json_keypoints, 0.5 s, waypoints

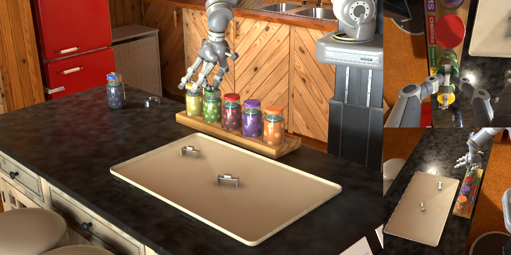R 342 -409 175, -4 -17 -99, 98 -22 0, 12, tips 0 -19 176, 30 125 157, 0 17 178, -30 125 157. Base. Camera 1980 683 816, -75 -55 -38, -57 82 -5
{"arm": {"points": [346.8, -389.0, 293.1, 326.1, -405.5, 174.9, 357.7, -412.6, 174.8], "thumb": [0.0, -19.1, 175.8], "index": [30.3, 124.7, 156.6], "middle": [0.0, 16.6, 178.1], "ring": [-30.3, 124.8, 157.0]}, "base": [0.0, 0.0, 0.000]}

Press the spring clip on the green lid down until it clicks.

{"arm": {"points": [347.5, -388.9, 296.6, 329.1, -406.3, 178.5, 355.9, -412.2, 178.4], "thumb": [0.0, -18.1, 174.8], "index": [30.3, 117.9, 162.5], "middle": [0.0, 13.6, 177.1], "ring": [-30.3, 118.4, 162.0]}, "base": [0.1, 0.0, 0.000]}
